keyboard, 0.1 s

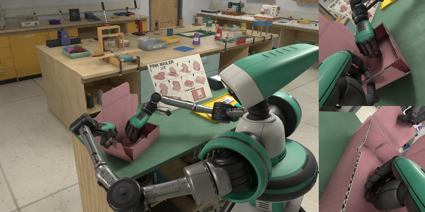R -112 715 1134, -24 97 -3, -57 -17 -80, 2, tips 14 40 124, 21 56 126, 4 57 125, -12 57 122, -28 59 110. L -195 632 962, 7 98 21, -40 22 -89, 0, tips 18 -40 103, 19 -55 104, 6 -45 62, -10 -43 56, -22 -42 50. Base. Camera 734, 0 43 90, 100 0 0

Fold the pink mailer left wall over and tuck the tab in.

R> z23 L> d2 r1 w3 k1
